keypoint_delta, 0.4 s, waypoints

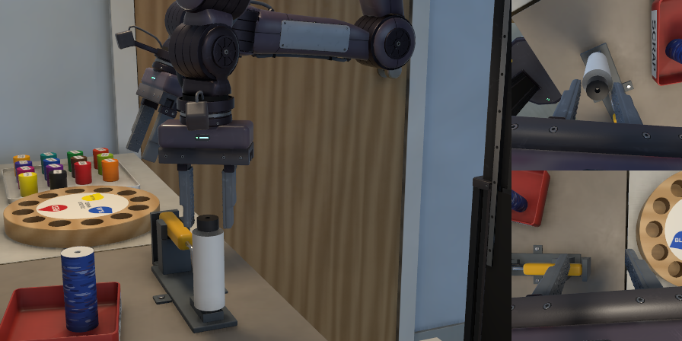R -177 246 1121, -38 91 -19, -44 0 90, 70. L -62 286 896, 0 100 0, -99 0 13, 39. Base. Camera 428, 0 24 97, 100 1 0

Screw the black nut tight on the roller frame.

R500500500 L500501499519499449482500552 B500500500
